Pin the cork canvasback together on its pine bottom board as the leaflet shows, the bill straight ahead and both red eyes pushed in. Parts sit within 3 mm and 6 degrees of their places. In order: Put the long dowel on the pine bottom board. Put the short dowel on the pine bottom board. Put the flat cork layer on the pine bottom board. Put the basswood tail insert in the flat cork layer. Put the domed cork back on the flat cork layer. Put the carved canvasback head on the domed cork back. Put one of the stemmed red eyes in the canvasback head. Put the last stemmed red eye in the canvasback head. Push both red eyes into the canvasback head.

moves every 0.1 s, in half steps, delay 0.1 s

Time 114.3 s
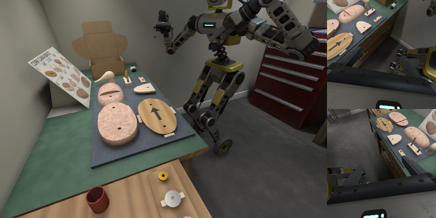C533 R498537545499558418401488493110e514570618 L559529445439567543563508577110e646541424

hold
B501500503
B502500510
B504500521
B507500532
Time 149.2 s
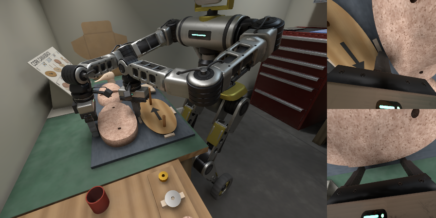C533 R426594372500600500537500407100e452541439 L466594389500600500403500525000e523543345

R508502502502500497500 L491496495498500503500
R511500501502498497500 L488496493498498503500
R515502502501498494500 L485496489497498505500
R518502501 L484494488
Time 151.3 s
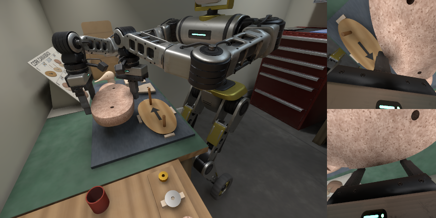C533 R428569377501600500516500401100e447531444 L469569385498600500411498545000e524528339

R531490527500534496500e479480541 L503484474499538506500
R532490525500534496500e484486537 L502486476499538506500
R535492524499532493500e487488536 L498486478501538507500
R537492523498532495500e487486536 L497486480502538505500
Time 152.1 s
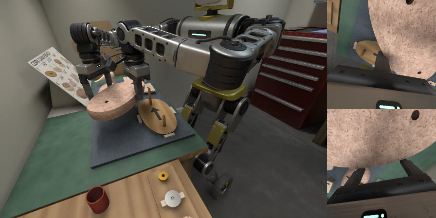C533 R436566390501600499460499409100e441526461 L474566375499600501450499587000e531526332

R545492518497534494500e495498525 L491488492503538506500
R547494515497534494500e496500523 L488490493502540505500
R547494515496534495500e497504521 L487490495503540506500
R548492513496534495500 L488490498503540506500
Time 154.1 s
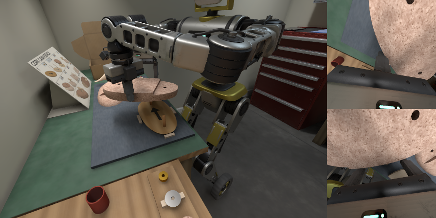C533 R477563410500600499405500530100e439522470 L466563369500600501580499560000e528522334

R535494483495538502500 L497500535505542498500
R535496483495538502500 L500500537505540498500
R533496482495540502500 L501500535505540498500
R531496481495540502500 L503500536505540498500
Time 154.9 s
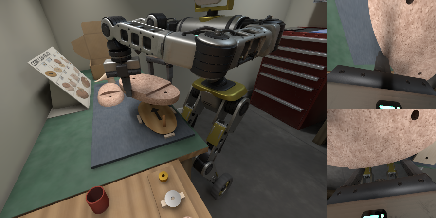C533 R495563406499600500436500577100e442519455 L464563378501600501600499506000e523522340

R522496478497538505500 L515500538502540497500
R517496478497538505500 L517500535502538497500
R513498477497536505500 L516500532503534495500
R506500481498530503500 L517502528503528495500e497478505
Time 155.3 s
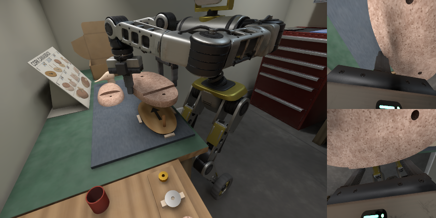C533 R501563403498600500458499591100e445517447 L465563384501600501598499480000e521522342

R502502485498522503500 L517504523503522495500
R495506488497516505500 L516508516500514496500
R490510490 L514514512501508494500
R488508493
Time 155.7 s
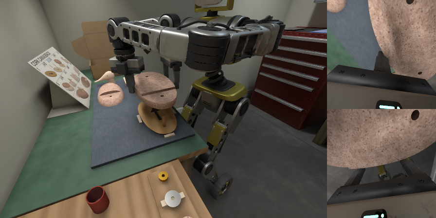C533 R504565402499600500467500595100e446518444 L465565387501600500596499470000e521519342

L514504508
hold
R485498494
hold
R486502492 L516506509
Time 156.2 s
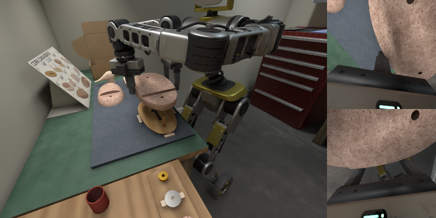C533 R504565402499600500468500595100e447518444 L465565387501600501595499470000e521520342

R487508490497502505500 L518512508
R487510490 L517514507
R486508492 L516510509
L515506511
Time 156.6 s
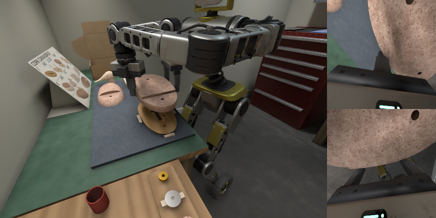C533 R504567402499600500468500595100e447519444 L466567386501600500596499470000e521521342

hold
hold
hold
R483502493 L516506509
R483506493 L516510509
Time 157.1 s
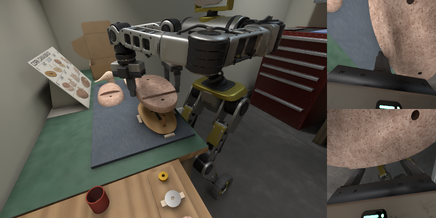C533 R504568402499600500468500595100e447520444 L466568387501600500596499470000e521521342

R483508493495502504500 L513512510
R483508493 L515510511
R485506494 L515508511501502494500
R484504491 L516508509
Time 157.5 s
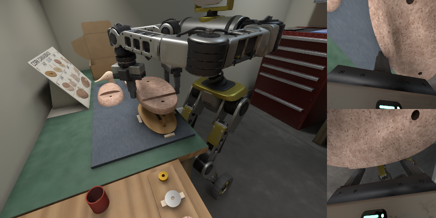C533 R504570402499600499468501595100e446521444 L466570387501600500596499471000e521522342

hold
hold
hold
R483504493499502506500 L515508511
R483512493 L515516511
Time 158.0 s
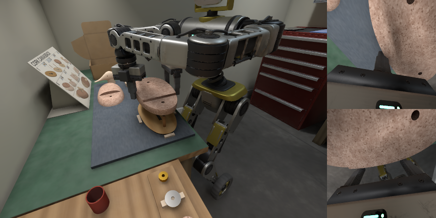C533 R504571402499600499468501595100e446522444 L466571387501600500596499471000e521523342

R483522493 L516524509
R483526493 L516530509504502493500
R483524493499502506500 L515530511
R482522492 L515524511
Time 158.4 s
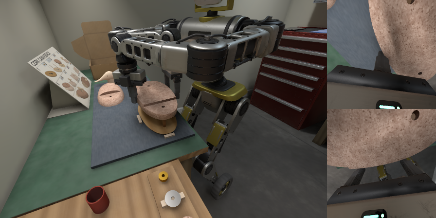C533 R504576402499600500468500595100e446525444 L466577387502600501596499471000e521526342

R482518492 L517520510
R483516493 L517520510
R482520492 L516526512
R482528492 L516532512
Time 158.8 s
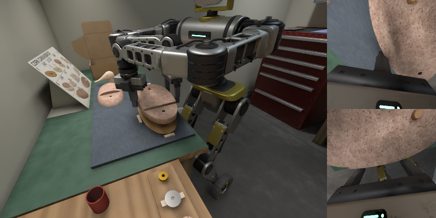C533 R504581402499600500468500595100e446527445 L466581387501600501596499471000e522528342

R483532490 L516534512
R483532490 L516536512
R480530491 L516534512
R480526491 L516532512
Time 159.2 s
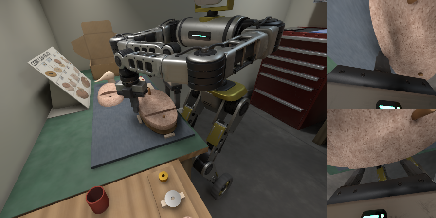C533 R504588402499600500468500595100e447532445 L466589387501600501596499471000e522532342

R480520491 L516524512
R480514491 L517516510
L517510510
hold
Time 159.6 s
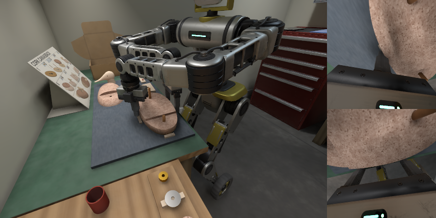C533 R504591402499600500468500595100e447533445 L466591387501600501596499471000e522533342

hold
R488502493500500504500 L512506507503502495500
R491502495501500503500 L507504504502502497500
R497500498500500500500 L503502502501500498500
R503500499500498500500 L498500499500500500500
R508498502500498500500 L495498497499500502500
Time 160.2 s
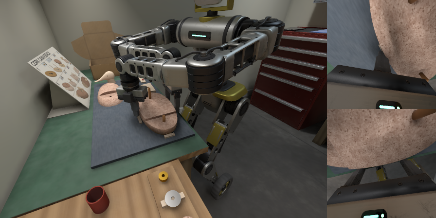C533 R504591402500600500468499595100e447534445 L465591387501600501596500471000e522533342

R511498504 L490494497
R508498502 L492486498
L495474497
R500500500501500498500 L496454495
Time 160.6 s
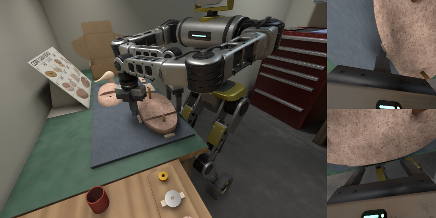C533 R506591402500600500467499594100e447534444 L464589386500600501596500471000e521531343

L495436493
L509434480499500502500
L525442464497500505500
L544454447493500508500
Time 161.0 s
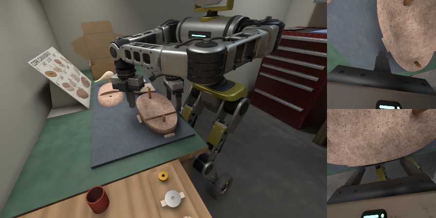C533 R506591402501600501467499594100e447534444 L465576383499600500596501471000e524524338

R500498500 L557462436492500509500
R502488501 L563466432492500509500
R504476500 L564466431492500509500
R506456501 L564468431492500509500
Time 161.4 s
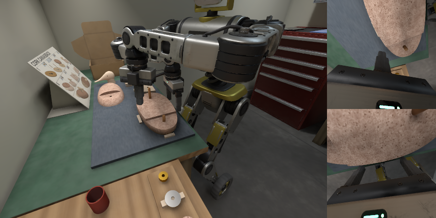C533 R506589403501600501467499594100e447532444 L477567369491599494595507470000e540520325

R503438504499500502500 L562466430492500509500
R485434510498500503500 L562466430492500509500
R463442516497500505500 L562468430492500509500
R440454521494500506500 L562466430492500509500
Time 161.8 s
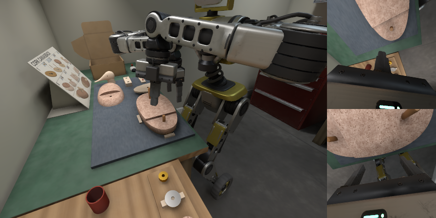C533 R504576404499600499467500594100e445525447 L492560353483598488594513470000e561517316

R421462527492500509500 L561466431491500509500
R412466531494500510500e478468588 L556470437492500507500
R410466530494500510500 L548474447494500506500
R410468530493500512500 L535482462497500505500
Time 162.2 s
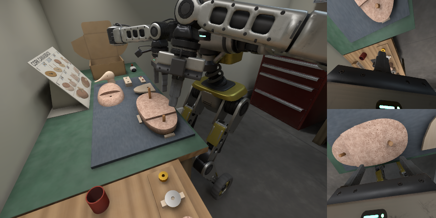C533 R487567410492600494467503594100e440518466 L505553339476595483593518469000e581517313

R410468530491500511500 L522488478496500503500
R410466530491500511500 L509494489497498501500
R410466530493500512500
R411466528493500512500
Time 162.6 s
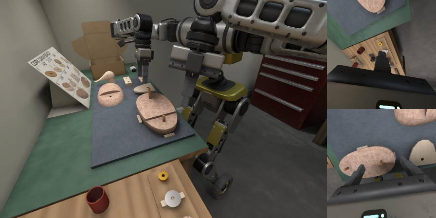C533 R467560416484598487466507594100e440517487 L509550335474595481593519469000e586517314

R413466529493502512500 L500502500
R420468528494502510500
R430474523495500509500
R450482516494500506500
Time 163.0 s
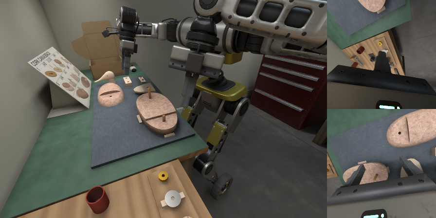C533 R448553422477596483466509594100e443517500 L509551335474595481593519469000e586517314

R472488509e508492518
R486494504499500502500
hold
hold
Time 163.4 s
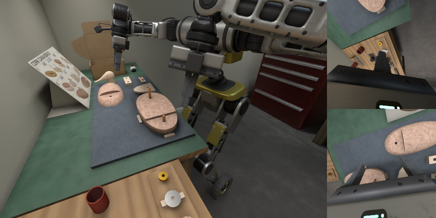C533 R442550424474595480466510593100e444516503 L509551335474595481593519469000e586516314

hold
hold
B500500504
B500500511
B500500519
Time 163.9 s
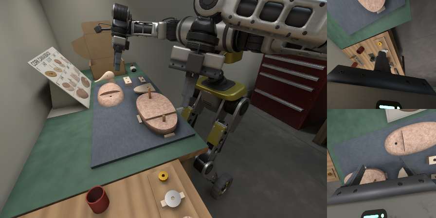C533 R442551423475595480465510593100e443516502 L510551334474595480593519470000e588516314

B500500527
R501500498 L503500499 B500500534
B500500541
B500500548
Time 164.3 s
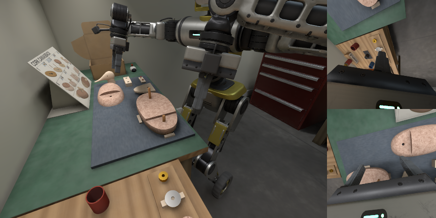C533 R445551412476595478457510590100e437516489 L520551330476595478596519478000e601516318

B500500555
B500500560
B500500565
B500500569
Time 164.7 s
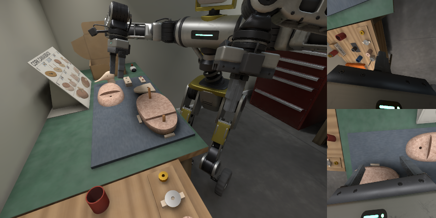C533 R451551393481595474442510581100e430516467 L540551326480595474598519495000e622516328

R501500498 B500500573
B500500576
B500500579
L502500501 B500500580
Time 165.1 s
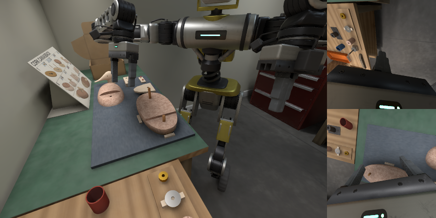C533 R465551370487595471425510565100e427516436 L566551325487595470596519518000e646516346

B500500581
B500500581
B500500581
B500500579
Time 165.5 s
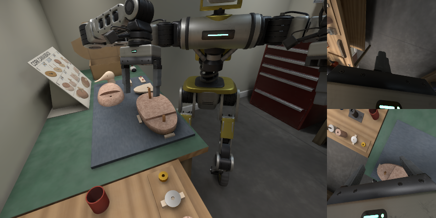C533 R485551349495595468411510545100e432516404 L595551331494595468589519541000e667516372

B500500577
B500500574
B500500571
B500500566
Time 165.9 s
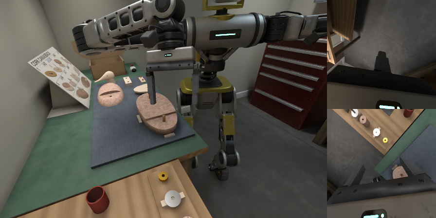C533 R508551335502595468403510522100e444516376 L619551343502595468577519561000e680516399

B500500561
B500500555
B500500549
L498500499 B500500543
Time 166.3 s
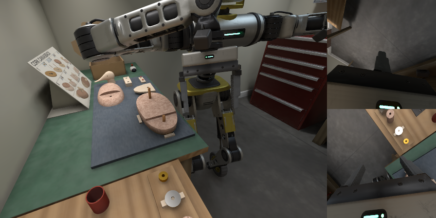C533 R528551328508595469401510504100e457516358 L636551356508595468564519574000e685516421

R497500501 B500500536
B500500529
B500500521
L501500498 B500500513
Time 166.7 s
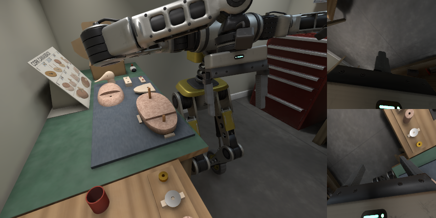C533 R540551326511595470401510494100e464516349 L644551365511595470556519580000e686516433

L499500497 B499500506
B494500501
B483500499
B470500500
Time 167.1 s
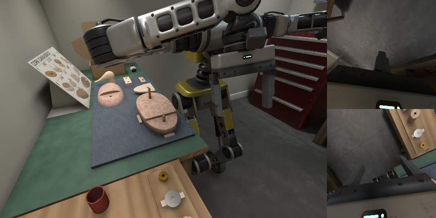C533 R541551327512595470401510492100e464516351 L645551367512595470555519581000e685516437

B457500500
R498498503 B448500500
B442500500
B440500500
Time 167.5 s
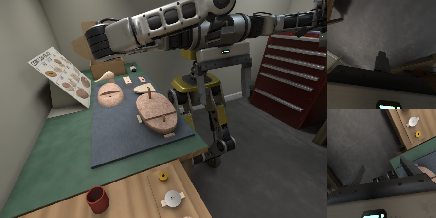C533 R534551346512595470401510492100e456516372 L637551386512595470555519581000e677516457

B440500500
B443500500
B449500500
B458500500
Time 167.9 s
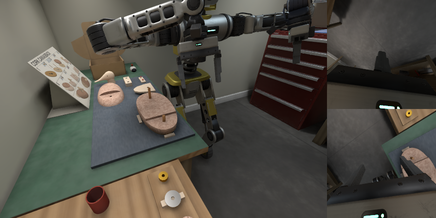C533 R524550370512595470401510492100e447516395 L628551410512595470555519581000e668516481

B470500500
B482500500
B494500499
B500500494
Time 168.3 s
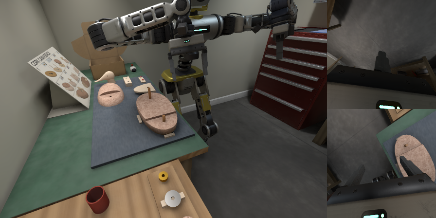C533 R520550381512595470401510492100e443516404 L623551422512595470555519581000e664516489

B501500487
B500500479
B500500471
R498500499 L498500499 B500500463
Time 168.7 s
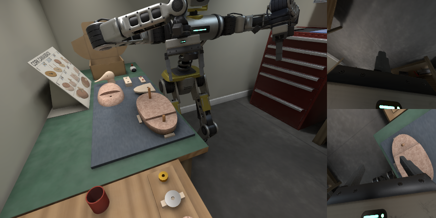C533 R514551382510595469401510497100e438516409 L620551417510595469559519578000e664516481

L498500499500502500500 B499500456
B499500449
R499500502 B500500443
L499500497 B500500437
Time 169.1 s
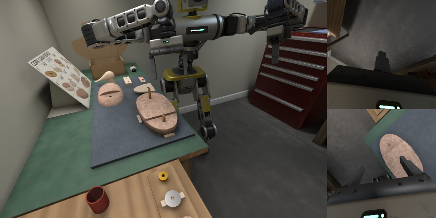C533 R498550386506595468401510512100e426516426 L607551405505595468570519569000e660516461

B500500432
B500500428
B500500425
B500500423
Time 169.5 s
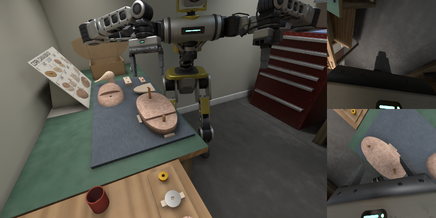C533 R475551396499595468406510532100e413516452 L586551392498595468583519552000e650516435

R499500502 B500500421
B500500419
B500500419
B500500419
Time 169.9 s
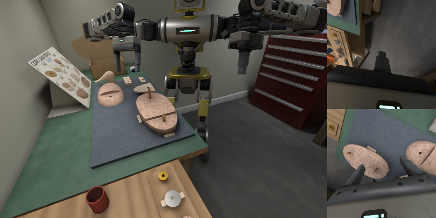C533 R453551414491595469417510555100e406516483 L559551382491595469593519530000e631516408

B500500421
B500500423
B500500427
B500500430
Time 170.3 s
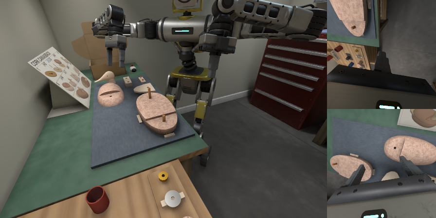C533 R436551437484595472432510573100e407516514 L532551380483595472598519507000e608516388

B500500435
B500500440
B500500446
L502500501 B500500452
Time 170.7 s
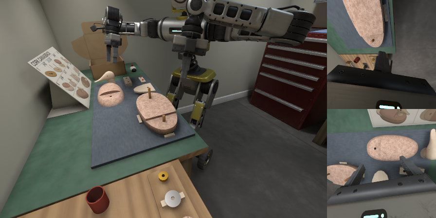C533 R426551457479595476448510585100e413516538 L509551383478595476597519487000e586516376

B500500459
R499500497 B500500466
B500500474
L501500498 B500500482
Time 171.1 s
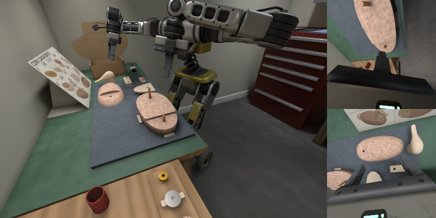C533 R422551470476595478459510590100e418516551 L496551387476595479595519476000e573516371

R501500498 B500500491
hold
hold
hold
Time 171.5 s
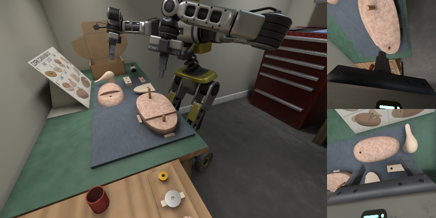C533 R422551473476595479461510591100e419516552 L493551388475595479594519473000e571516371

hold
L497504510500504500540
L491510525498510499540
L482520545497518498540
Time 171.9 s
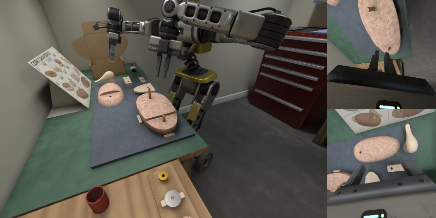C533 R422551473475595479461510591100e419516552 L493552390475595480594519470040e570516371

L474528563495524497540
L469534576492530498540
L465538586492534498530
L463538590495534497500
